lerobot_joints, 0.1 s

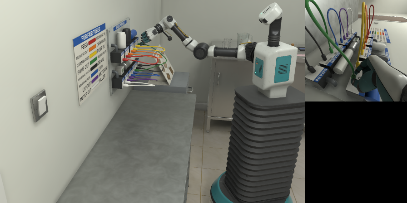R joints 81 36 55 52 -83 -100, 687 -513 1192, 76 -32 -56, 39 92 0, 1, tips 15 36 123, 16 59 125, 6 45 63, -10 43 56, -22 42 51. Torso joints 296. Base. Camera 1074 1535 1668, -20 -89 -40, -98 22 0
{"j1.pos": 81.3, "j2.pos": 36.1, "j3.pos": 55.3, "j4.pos": 51.9, "j5.pos": -83.3, "j6.pos": -99.8, "grip.pos": 1, "thumb_x.pos": 14.6, "thumb_y.pos": 35.6, "thumb_z.pos": 123.4, "index_x.pos": 16.3, "index_y.pos": 58.8, "index_z.pos": 125.0, "middle_x.pos": 6.4, "middle_y.pos": 44.7, "middle_z.pos": 62.8, "ring_x.pos": -10.0, "ring_y.pos": 43.1, "ring_z.pos": 55.9, "little_x.pos": -21.9, "little_y.pos": 42.0, "little_z.pos": 51.3, "t1.pos": 295.6, "forward.pos": 0.0, "left.pos": 0.0, "turn_left.pos": 0.0}

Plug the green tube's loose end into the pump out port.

{"j1.pos": 83.5, "j2.pos": 35.5, "j3.pos": 51.1, "j4.pos": 50.8, "j5.pos": -81.8, "j6.pos": -102.1, "grip.pos": 0, "thumb_x.pos": 20.0, "thumb_y.pos": 71.6, "thumb_z.pos": 104.4, "index_x.pos": 23.0, "index_y.pos": 22.7, "index_z.pos": 103.9, "middle_x.pos": 6.4, "middle_y.pos": 44.3, "middle_z.pos": 63.3, "ring_x.pos": -10.3, "ring_y.pos": 42.6, "ring_z.pos": 56.2, "little_x.pos": -21.4, "little_y.pos": 41.4, "little_z.pos": 51.5, "t1.pos": 295.6, "forward.pos": 0.2, "left.pos": -0.1, "turn_left.pos": 0.0}
